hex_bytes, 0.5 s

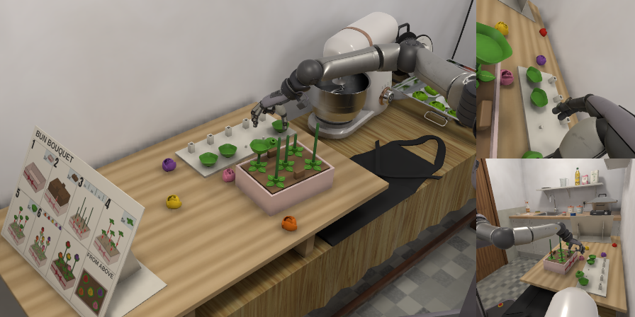R 113 920 1413, 1 100 -1, -97 1 23, 72, tips 13 -3 104, 20 81 105, 6 81 105, -8 34 55. Base. Camera 1167, 1 59 80, 100 -2 0

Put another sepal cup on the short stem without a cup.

30D7C5A087E37F384A1C0800800800800800800800800800800800800800800800
